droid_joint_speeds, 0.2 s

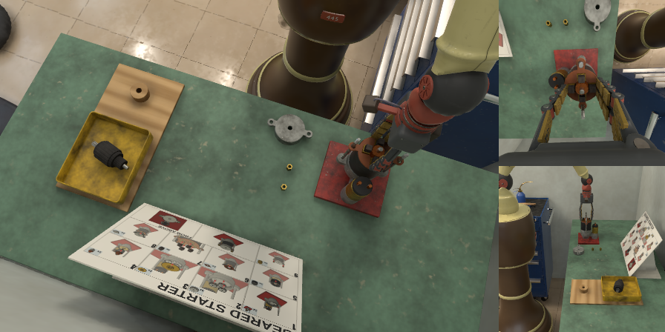R joints -16 22 35 90 0 32 -69, 565 153 1021, 0 0 -100, -100 9 0, 62. Torso joints 405. Base. Camera 871 -75 1741, -27 -5 -96, -23 97 1

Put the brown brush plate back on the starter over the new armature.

[0.00, 0.01, -0.01, -0.01, -0.01, 0.03, 0.01, 0.39, 0.000, 0.000, 0.000, 0.00]
